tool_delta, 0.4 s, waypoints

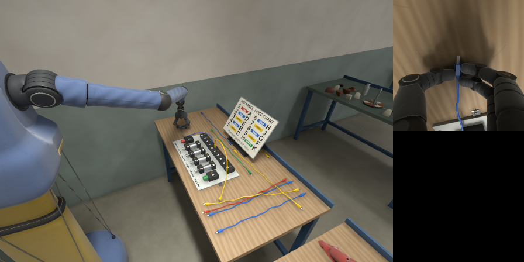R -153 988 1485, 0 100 -1, 100 0 2, 6, tips 0 -17 158, 15 13 159, -15 11 159. Base. Camera 1847, -1 57 82, 100 2 0

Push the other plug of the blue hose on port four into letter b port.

R500500495500500500494t500504498i500497499m500498499 B500500500
